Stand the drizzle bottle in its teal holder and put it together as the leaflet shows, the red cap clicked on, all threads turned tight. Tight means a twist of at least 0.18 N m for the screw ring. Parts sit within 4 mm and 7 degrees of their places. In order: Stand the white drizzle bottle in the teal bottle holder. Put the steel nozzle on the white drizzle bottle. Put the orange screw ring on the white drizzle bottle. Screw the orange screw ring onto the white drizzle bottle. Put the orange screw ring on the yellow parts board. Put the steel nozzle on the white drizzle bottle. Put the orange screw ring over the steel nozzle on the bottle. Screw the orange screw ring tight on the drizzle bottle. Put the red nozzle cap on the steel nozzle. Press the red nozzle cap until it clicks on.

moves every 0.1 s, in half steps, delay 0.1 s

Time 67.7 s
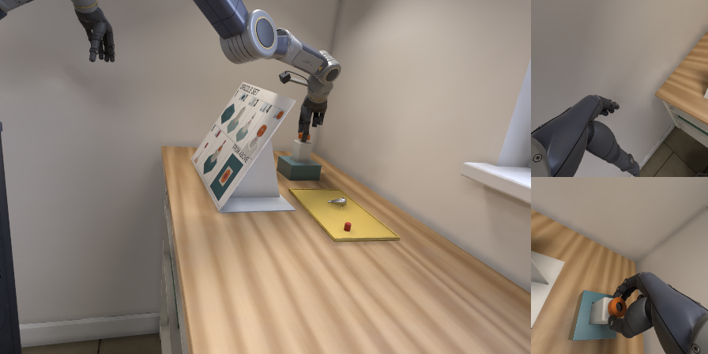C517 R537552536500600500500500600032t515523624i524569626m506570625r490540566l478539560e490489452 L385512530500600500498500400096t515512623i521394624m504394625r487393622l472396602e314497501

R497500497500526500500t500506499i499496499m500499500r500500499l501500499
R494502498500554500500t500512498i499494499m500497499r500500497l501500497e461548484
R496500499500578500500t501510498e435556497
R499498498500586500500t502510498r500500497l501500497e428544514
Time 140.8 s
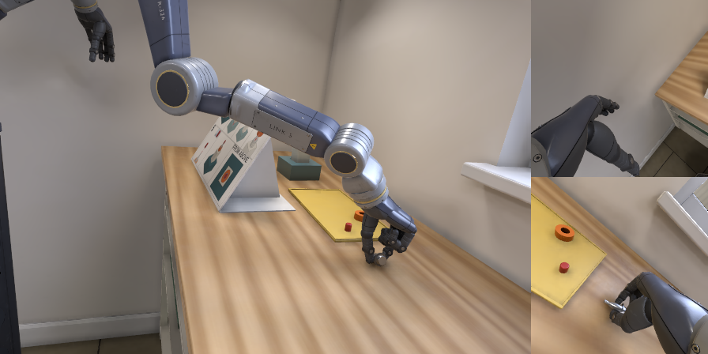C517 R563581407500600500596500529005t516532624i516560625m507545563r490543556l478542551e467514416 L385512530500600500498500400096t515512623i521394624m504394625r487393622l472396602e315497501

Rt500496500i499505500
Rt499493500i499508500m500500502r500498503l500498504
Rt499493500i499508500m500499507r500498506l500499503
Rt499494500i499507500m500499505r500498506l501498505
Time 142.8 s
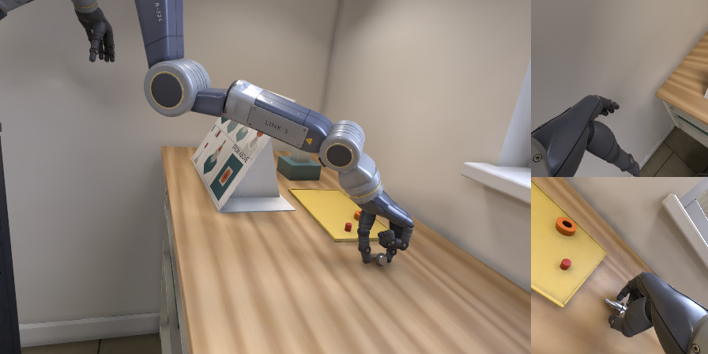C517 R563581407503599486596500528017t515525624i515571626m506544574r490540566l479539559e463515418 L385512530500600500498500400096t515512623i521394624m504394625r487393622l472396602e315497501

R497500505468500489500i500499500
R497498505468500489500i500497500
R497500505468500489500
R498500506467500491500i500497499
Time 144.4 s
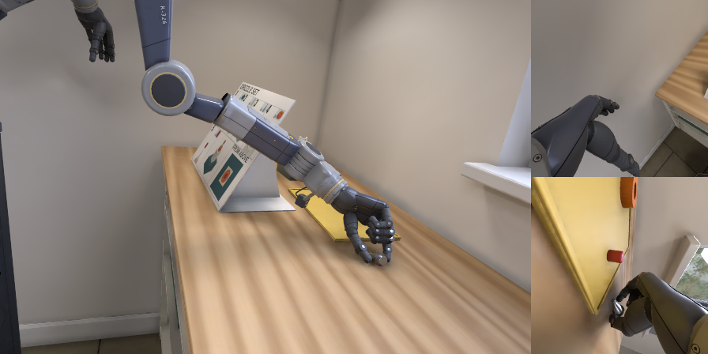C517 R563582408521561424596500527012t515528624i515567625m506544574r490540566l479539559e458516423 L385512530500600500498500400096t515512623i521394624m504394625r487393622l472396602e315497501

Rt500504500i500496500
Rt500504500i500496500
Rt500504500i500496500
Rt500504500i500495500
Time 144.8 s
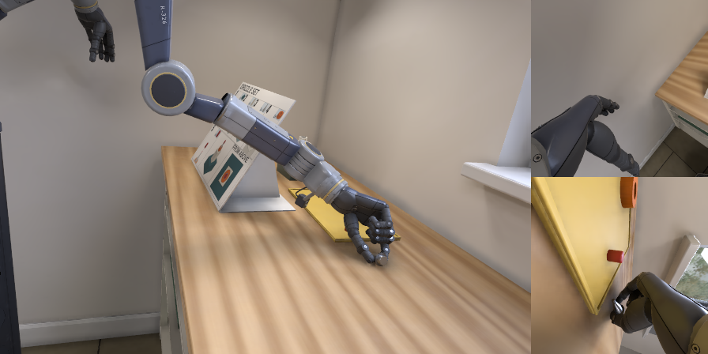C517 R563582408521561424596500527005t515532624i515562625m506544574r490540566l479539559e458516423 L385512530500600500498500400096t515512623i521394624m504394625r487393622l472396602e315497501

Rt500501499i500498499
Rt501506498i501494498m500500499r500500499l500500499
Rt501511496i502490496m500500497r500500497l501500497
Rt501513496i502489496
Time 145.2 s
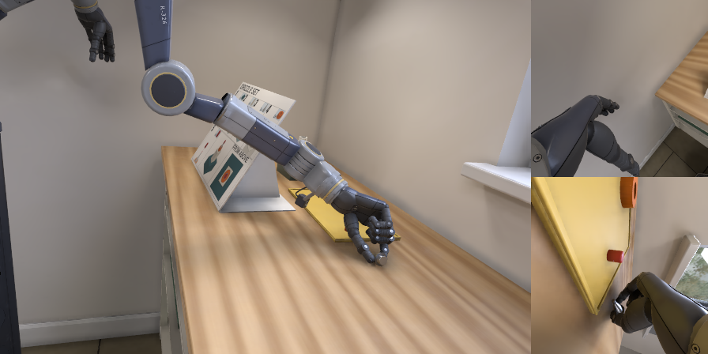C517 R563582408521561424596500527003t515534624i516560625m506544573r490540564l479539558e458516423 L385512530500600500498500400096t515512623i521394624m504394625r487393622l472396602e315497501

R498498499m500500497r500500497l501501497
Rm500500497r500500497
Rm500500497l501501498
Rt501508498i501493498m500500497r500500497l500500498
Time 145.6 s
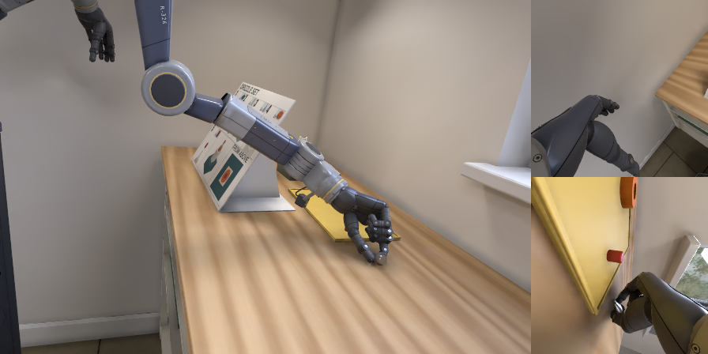C517 R563582408521561424596500527003t515534624i516560625m506544569r490540561l479540555e458516423 L385512530500600500498500400096t515512623i521394624m504394625r487393622l472396602e315497501

R499496498t501505499i500497499m500500497l500500498
R499484498m500500497r500501498l500501498
R498472499i500496499l500501499
R498466499r500502500
R499466498502500501500
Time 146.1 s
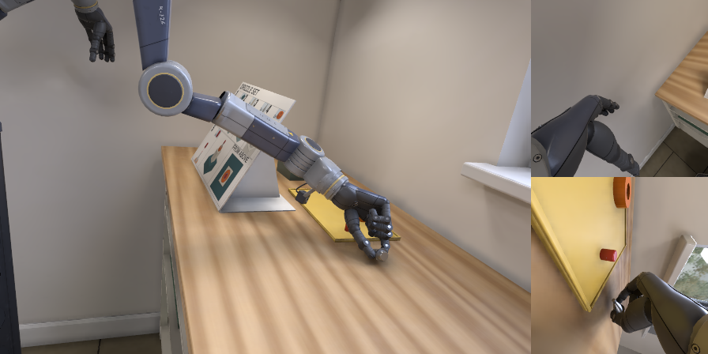C517 R563579408521561424596500527004t515534624i516561625m506544565r490541558l479541553e456516423 L385512530500600500498500400096t515512623i521394624m504394625r487393622l472396602e315497501

R499472496515504504500
R502476494529508508500
R503484495535508509500
R502490494535508507500
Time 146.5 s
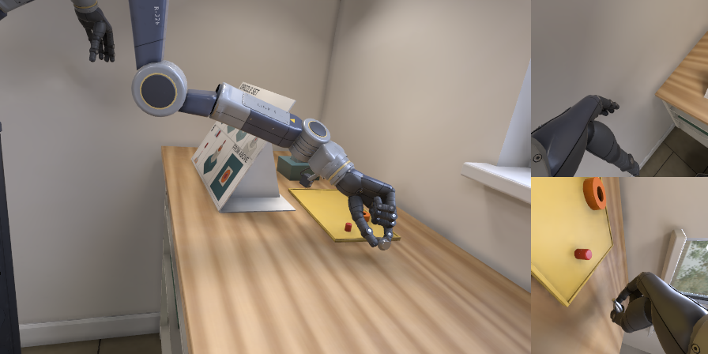C517 R563573408517570431597500524004t515534624i515561625m506544565r490542559l479541553e454517422 L385512530500600500498500400096t515512623i521394624m504394625r487393622l472396602e315497501

R502494492535510507500
R502494494535508507500
R500496494536508505500
R500496494538508506500
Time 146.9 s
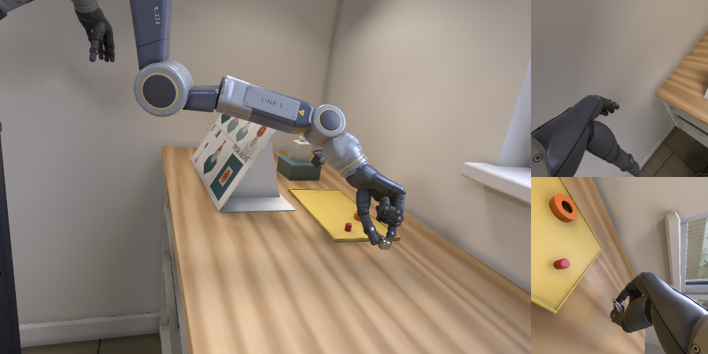C517 R563572408509587451598500518003t515534624i515561625m506544565r490542559l479541553e456516422 L385512530500600500498500400096t515512623i521394624m504394625r487393622l472396602e315497501

R500496492538508506500
R500496492536508505500
R500498492536508505500
R500498492536510503500
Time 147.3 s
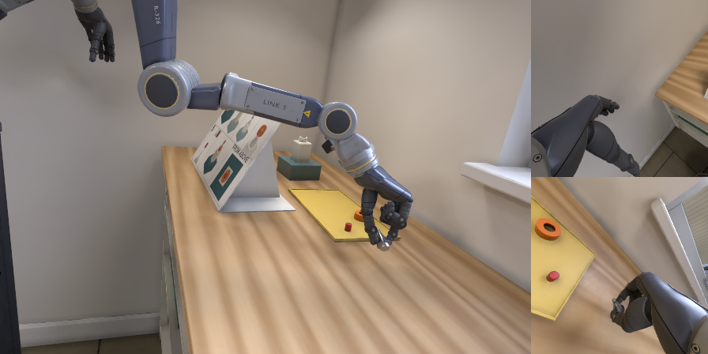C517 R563572407503597477599500512003t515534624i515561625m506544565r490542559l479541553e459516422 L385512530500600500498500400096t515512623i521394624m504394625r487393622l472396602e315497501

R500498492536510503500
R498500493536508503500
R498500493537508501500
R498498491537508499500
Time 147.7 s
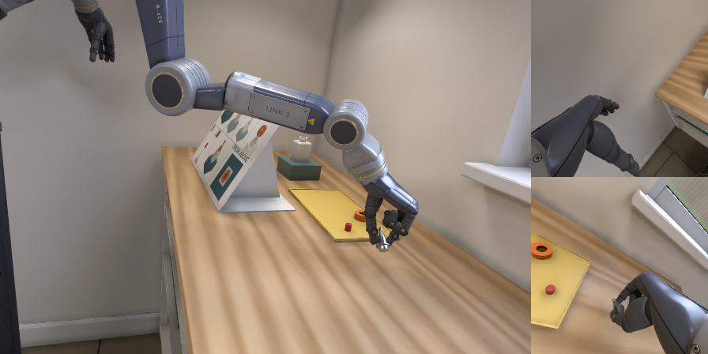C517 R563572407499600508600500504003t515534624i515561625m506544565r490542559l479541553e464515420 L385512530500600500498500400096t515512623i521394624m504394625r487393622l472396602e315497501

R498500491537508501500
R498502491537508501500
R498502491535508499500
R498502493535508499500
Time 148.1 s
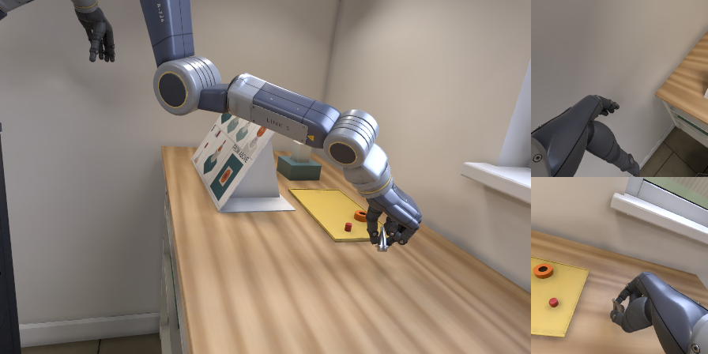C517 R563572407500593536600500498003t515534624i515561625m506544565r490542559l479541553e469513418 L385512530500600500498500400096t515512623i521394624m504394625r487393622l472396602e315497501

R498500493535510499500
R496502493536510497500
R496504493536508497500
R496504493536508497500
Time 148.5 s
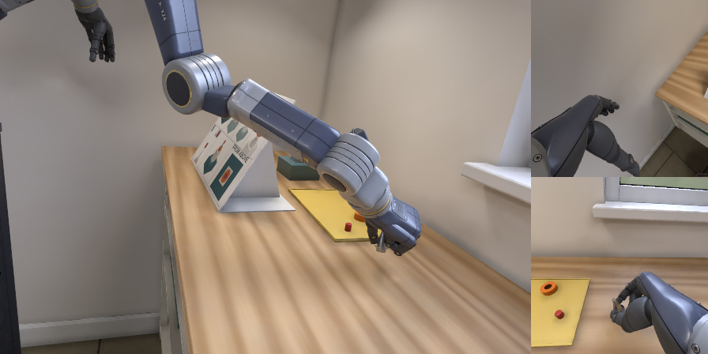C517 R563572406505582557600500492003t515534624i515561625m506544565r490542559l479541553e472512416 L385512530500600500498500400096t515512623i521394624m504394625r487393622l472396602e315497501

R498504493536508497500
R497508495534508496500
R497518497519504497500
R496528499
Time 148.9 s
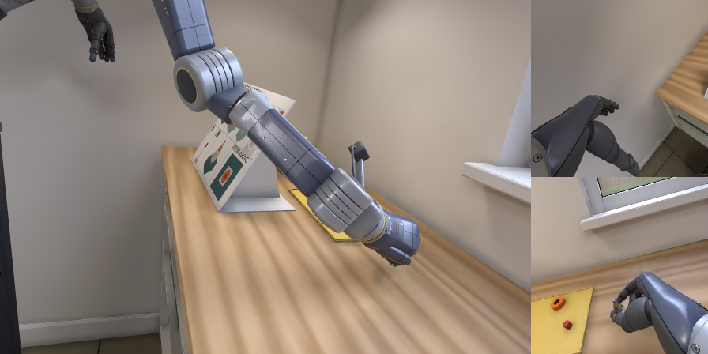C517 R563573406511563577599500486003t515534624i515561625m506544565r490542559l479541553e477509411 L385512530500600500498500400096t515512623i521394624m504394625r487393622l472396602e315497501

R498520499500500500500
hold
hold
R496500499
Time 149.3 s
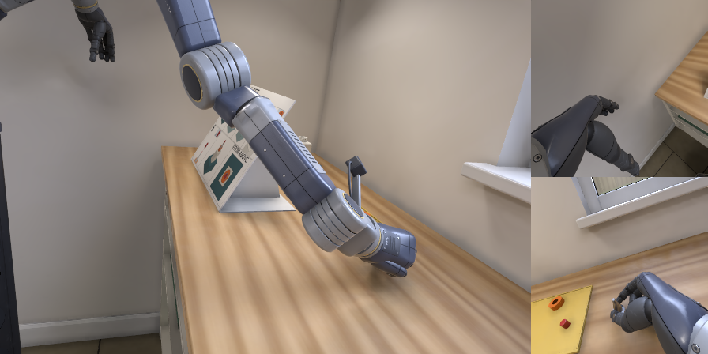C517 R563577406511561578599500486003t515534624i515561625m506544565r490542559l479541553e480508407 L385512530500600500498500400096t515512623i521394624m504394625r487393622l472396602e315497501

hold
hold
R498502499
R498506499
R498506499
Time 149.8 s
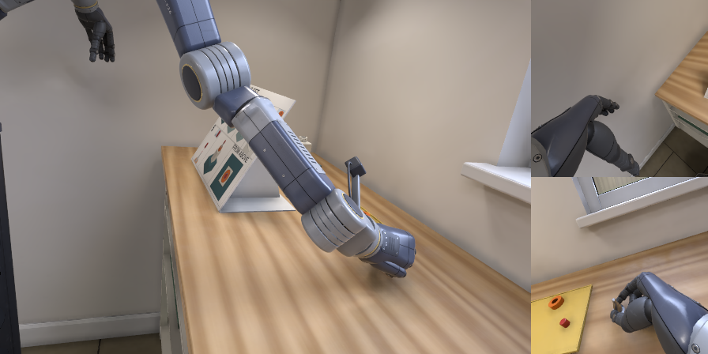C517 R563578406511561578599500486003t515534624i515561625m506544565r490542559l479541553e480508407 L385512530500600500498500400096t515512623i521394624m504394625r487393622l472396602e315497501

R499506498
hold
Rt500503499i501496499m500500501l500500501
Rt500501500i500499500m500500501l500500501
